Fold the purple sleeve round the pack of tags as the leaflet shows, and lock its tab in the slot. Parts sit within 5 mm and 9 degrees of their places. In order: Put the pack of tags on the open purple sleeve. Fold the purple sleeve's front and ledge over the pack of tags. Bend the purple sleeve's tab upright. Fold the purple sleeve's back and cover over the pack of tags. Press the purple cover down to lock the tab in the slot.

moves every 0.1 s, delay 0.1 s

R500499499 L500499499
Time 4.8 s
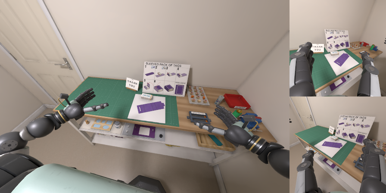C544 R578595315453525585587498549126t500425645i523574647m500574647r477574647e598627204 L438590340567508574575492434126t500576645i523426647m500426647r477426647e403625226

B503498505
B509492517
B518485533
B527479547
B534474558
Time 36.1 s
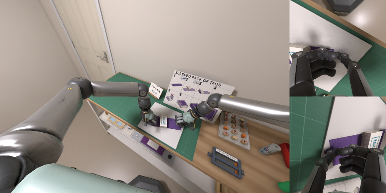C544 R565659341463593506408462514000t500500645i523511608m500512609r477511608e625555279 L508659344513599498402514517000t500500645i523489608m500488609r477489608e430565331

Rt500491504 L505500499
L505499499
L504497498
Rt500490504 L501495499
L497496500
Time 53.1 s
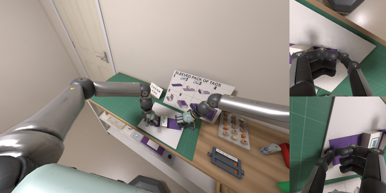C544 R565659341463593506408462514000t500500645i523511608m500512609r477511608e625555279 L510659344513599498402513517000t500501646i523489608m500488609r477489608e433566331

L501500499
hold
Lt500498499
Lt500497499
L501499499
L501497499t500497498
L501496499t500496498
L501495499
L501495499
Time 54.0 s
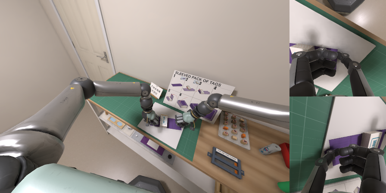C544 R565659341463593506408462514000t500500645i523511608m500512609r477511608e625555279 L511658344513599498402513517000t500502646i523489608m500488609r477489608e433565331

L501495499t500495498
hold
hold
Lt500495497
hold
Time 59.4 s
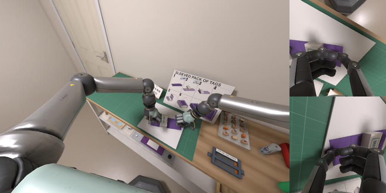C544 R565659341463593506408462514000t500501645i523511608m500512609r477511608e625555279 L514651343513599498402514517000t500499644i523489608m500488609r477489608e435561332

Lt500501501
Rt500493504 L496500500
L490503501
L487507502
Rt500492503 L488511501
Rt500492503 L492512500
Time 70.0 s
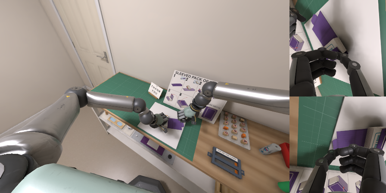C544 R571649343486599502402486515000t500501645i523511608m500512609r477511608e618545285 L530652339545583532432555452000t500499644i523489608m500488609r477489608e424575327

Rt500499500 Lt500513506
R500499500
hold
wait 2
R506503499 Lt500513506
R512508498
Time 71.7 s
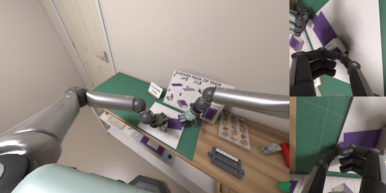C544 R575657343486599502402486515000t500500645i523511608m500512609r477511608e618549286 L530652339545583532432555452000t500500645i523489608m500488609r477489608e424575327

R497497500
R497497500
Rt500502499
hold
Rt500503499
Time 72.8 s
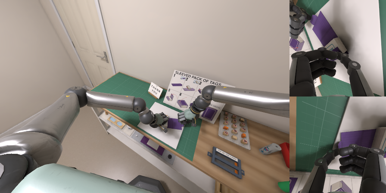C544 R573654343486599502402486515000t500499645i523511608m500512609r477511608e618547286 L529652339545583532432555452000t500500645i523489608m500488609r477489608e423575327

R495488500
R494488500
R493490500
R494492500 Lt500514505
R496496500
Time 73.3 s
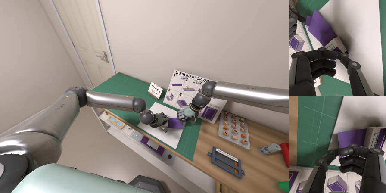C544 R570648344486599503402486515000t500501644i523511608m500512609r477511608e618544286 L530652339545583532432555452000t500500645i523489608m500488609r477489608e424575327

R499501500t500501500
R501507500
R503512499e497504503
R503513499t500501500 Lt500514506
R501513499t500500501
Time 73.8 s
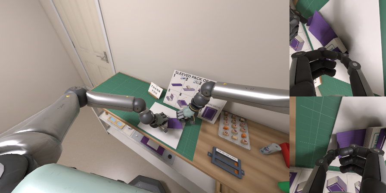C544 R570650344486599502402486515000t500501645i523511608m500512609r477511608e617545287 L530652339545583532432555452000t500500645i523489608m500488609r477489608e424575327

R499510499t500499500
R498506500
R497503500t500500499
R496502500
R495503500
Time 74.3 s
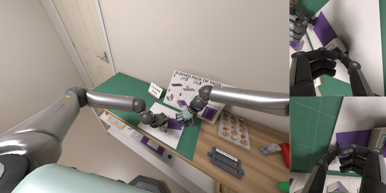C544 R570655344486599502402486515000t500501645i523511608m500512609r477511608e616548287 L530652339545583532432555452000t500500645i523489608m500488609r477489608e424575327

R495504500
R496505500
R498505500t500499501
R499504499
R500503499
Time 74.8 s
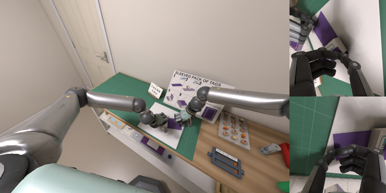C544 R568658344486599502402486515000t500501644i523511608m500512609r477511608e615549289 L530652339545583532432555452000t500500645i523489608m500488609r477489608e424575327

R501498499
R503493499 Lt500513506
R506491500
R508493501
R509496505
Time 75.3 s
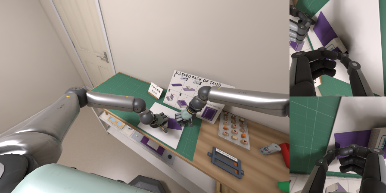C544 R570656344486599502402486515000t500500645i523511608m500512609r477511608e616549288 L530652339545583532432555452000t500500645i523489608m500488609r477489608e424575327

R510500509
R508502514
R504504516
R501504513 Lt500514505
R500503508
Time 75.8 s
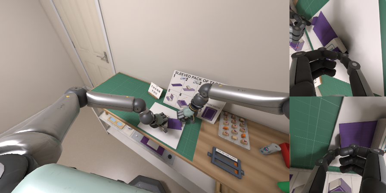C544 R574656350486599502402486515000t500500645i523511608m500512609r477511608e614549290 L530652339545583532432555452000t500500645i523489608m500488609r477489608e424575327

R500501504
hold
hold
hold
R498503499
R497506499
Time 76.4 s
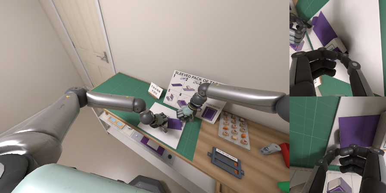C544 R574657352486599502402486515000t500500645i523511608m500512609r477511608e612550291 L530652339545583532432555452000t500500645i523489608m500488609r477489608e424575327

R497504500
R497501500
R496500500
R496500500
R497499500
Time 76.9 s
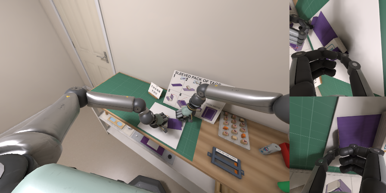C544 R573659353486599502402486515000t500500645i523511608m500512609r477511608e611551292 L530652339545583532432555452000t500500645i523489608m500488609r477489608e424575327

R498498499 Lt500513505
R498497499
R499497500t500502499
R499497500
Rt500503498
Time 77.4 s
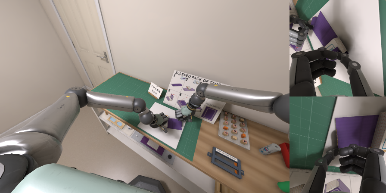C544 R572658352486599502402486515000t500498646i523511608m500512609r477511608e611551292 L530652339545583532432555452000t500500645i523489608m500488609r477489608e424575327

hold
hold
R499497500t500504498
R498494500
R497492499
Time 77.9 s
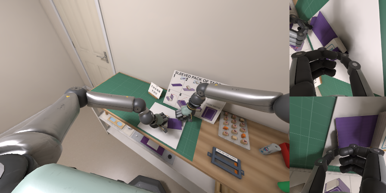C544 R572657353486599502402486515000t500499646i523511608m500512609r477511608e611550292 L529652339545583532432555452000t500500645i523489608m500488609r477489608e423575327

R497491499e498493501
R496491500t500505498
R496491500
R495491500t500505497
R495492499t500506497
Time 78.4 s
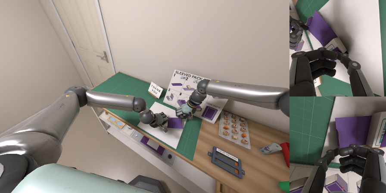C544 R571652353486599502402486515000t500498646i523511608m500512609r477511608e611546291 L529651339545583532432555452000t500500645i523489608m500488609r477489608e423575327

R494492499
R495494499t500506497
R501500499
R507507498
R510512497t500504498
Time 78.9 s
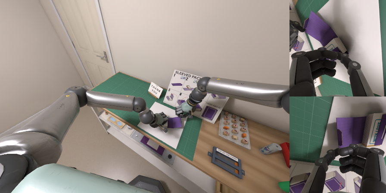C544 R570649353486599502402486515000t500501644i523511608m500512609r477511608e611544291 L530651339545583532432555452000t500500645i523489608m500488609r477489608e424575327

R509513497
R506508498t500499501
Rt500497502
Rt500496502
hold
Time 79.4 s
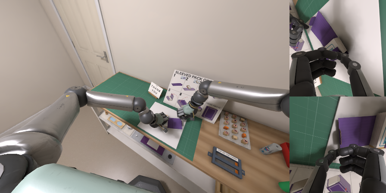C544 R574653352486599502402486515000t500503644i523511608m500512609r477511608e612547290 L530651339545583532432555452000t500500645i523489608m500488609r477489608e424575327

R500501500
R500505500
R500509499
R498506499
R497501500
R497499500 Lt500512506
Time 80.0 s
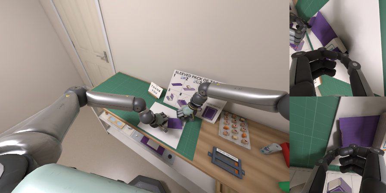C544 R574656352486599502402486515000t500500645i523511608m500512609r477511608e612549291 L530651339545583532432555452000t500500645i523489608m500488609r477489608e424575327

R497499500
R496498500
R497497500
R498497500 Lt500513505
R498497500
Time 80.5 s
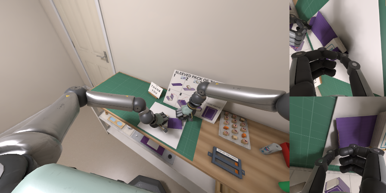C544 R572656352486599502402486515000t500500645i523511608m500512609r477511608e611549291 L530651339545583532432555452000t500499645i523489608m500488609r477489608e424575327

hold
hold
R499499499t500502499
Lt500514505
hold
R499499500t500503499
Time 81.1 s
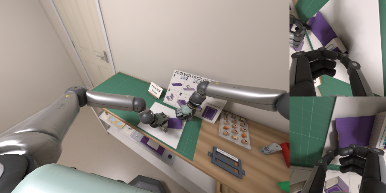C544 R572655353486599502402486515000t500499646i523511608m500512609r477511608e611548291 L529651339545583532432555452000t500500645i523489608m500488609r477489608e424575327

R498495500
R497491500
R495487500 Lt500513506
R493484500t500504498
R490481500
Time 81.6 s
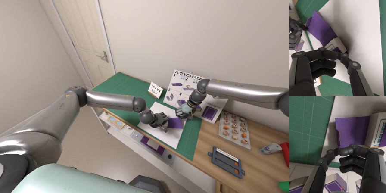C544 R570650353486599502402486515000t500499646i523511608m500512609r477511608e611546291 L529651339545583532432555452000t500500645i523489608m500488609r477489608e423575327

R487479501
R484481502499500499500
R483483502499500498500
R483486502500500498500
R483490502500500498500
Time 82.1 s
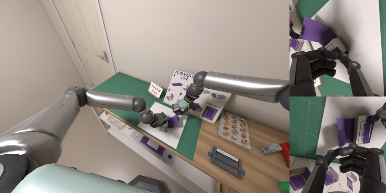C544 R563640354488599502402488515000t500501645i523511608m500512609r477511608e608541293 L530651339545583532432555452000t500500645i523489608m500488609r477489608e424575327

R483493502499500497500e482493510
R484495502
R486498502
R489500501501500502500t500500499
R492502500502500509500t500499500
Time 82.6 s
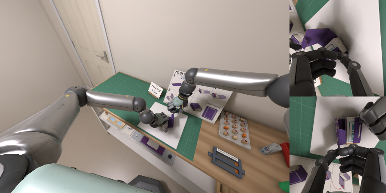C544 R554638355491600501402491515000t500502644i523511608m500512609r477511608e601538297 L530651339545583532432555452000t500500645i523489608m500488609r477489608e424575327

R496502499502500514500
R499501499501500511500
Rt500499501
hold
hold
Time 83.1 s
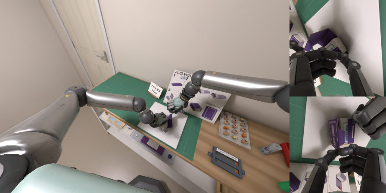C544 R552638355476597503404476514000t500501645i523511608m500512609r477511608e607542294 L529651339545583532432555452000t500500645i523489608m500488609r477489608e423575327

hold
hold
R502500499
hold
hold
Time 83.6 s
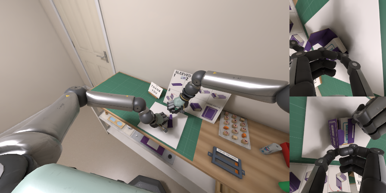C544 R553639355476597503404476515000t500500645i523511608m500512609r477511608e608542294 L530651339545583532432555452000t500500645i523489608m500488609r477489608e424575327

R500500500 Lt500514505
hold
hold
hold
R500500500 L500503498499499501500
R500500501501499500500 L500501498
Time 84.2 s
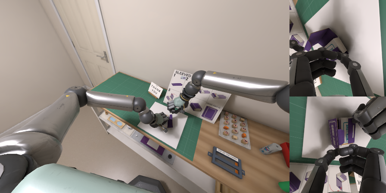C544 R553639356476597503404476514000t500500645i523511608m500512609r477511608e608542294 L530651339545583532432555451000t500500645i523489608m500488609r477489608e424575327

R499500500 L499501498
L497502498500500501500t500511505
R499499499 L494502498
R500500499500500501500 L492502498t500509504
R503504497501503507500 L491503499t500508504
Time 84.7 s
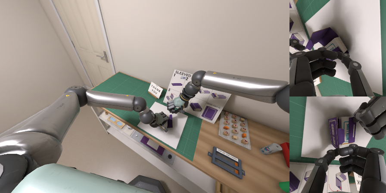C544 R552639356476597504404475513000t500500645i523511608m500512609r477511608e607542293 L529650339544584533433555450000t500503646i523489608m500488609r477489608e424574327

R508509494502506514500 L491504500t500507503
R510516489503508516500 L492504500t500507503
R507519488504510515500 L492505501t500507503
R498513491503512511500 L492505501
R489503495502513506500 L491505501t500507503
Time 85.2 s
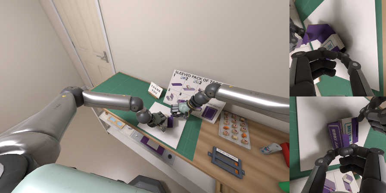C544 R555646352455588513415453525000t500500645i523511608m500512609r477511608e621553283 L525650339544584533433555450000t500502646i523489608m500488609r477489608e420574327

R485498499501511502500e503504496 L491505501t500506503
R485499500500508500500e497500503 L491505501
R486499501500506500500 L494506501
R488500500500505500500 L496506500t500505502
R493500500 L498506499
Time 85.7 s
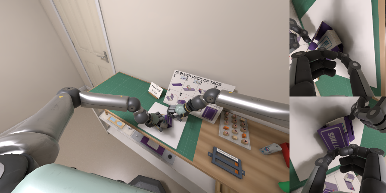C544 R549646352455587522422450538000t500500645i523511608m500512609r477511608e624556280 L522652340544584533433555450000t500503647i523489608m500488609r477489608e417574325

R495500500 L499505499t500503501
R496500499 L499504499t500501501
Lt500501500
R498499499 L499497499t500499500
L498492499t500499499
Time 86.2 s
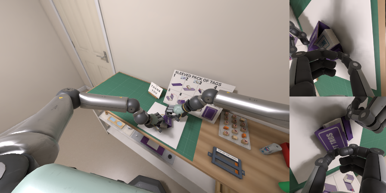C544 R547646352456587523423450539000t500500645i523511608m500512609r477511608e623557280 L521654340543584532432554450000t500504647i523489608m500488609r477489608e416575324

R499500499 L497490500t500498499
L496494500501500499500t500498499
L491501502503499495500t500498499
L486508504506499491500t500498499
R498499499 L489512507509497488500e466517478
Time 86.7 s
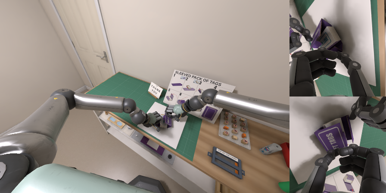C544 R546646352456587523423450539000t500500645i523511608m500512609r477511608e622557281 L518652341547581535436559451000t500501646i523489608m500488609r477489608e411575323

L495512510510496487500
R499500499 L504508511509497489500
R499500500 L512503509507499492500
R499500500 L512499504505500494500
R499500499 L508496501504500495500
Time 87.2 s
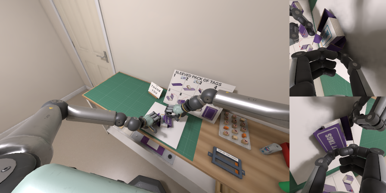C544 R546646352456587523423450539000t500500645i523511608m500512609r477511608e623557281 L520656346559565548450576459000t500501645i523489608m500488609r477489608e402584314

R497500499 L505496499503500497500
R495500499 L504496498502500498500
R495501500 L504497498
R496501500 L503499499
L502499499t500499500
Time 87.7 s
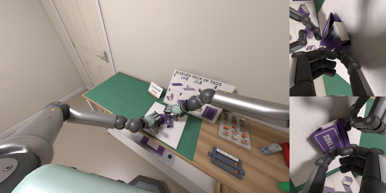C544 R544647353456587522423450539000t500500645i523511608m500512609r477511608e622557282 L523654346562561550453580462000t500501645i523489608m500488609r477489608e403586314

R499500499
hold
Lt500499499
hold
Lt500498499
hold
R499499499
hold
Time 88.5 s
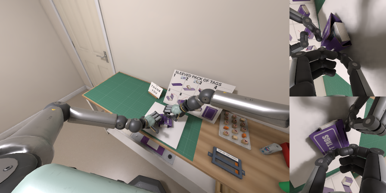C544 R544647353456587523423450539000t500500645i523511608m500512609r477511608e621558282 L523654346562561550453580462000t500500645i523489608m500488609r477489608e403586314

hold
hold
R503497498 L499500499
R507495498 L497500499t500500499
R512494496501500501500 L497500499t500501500
R516496494501500502500 L497500499t500501500
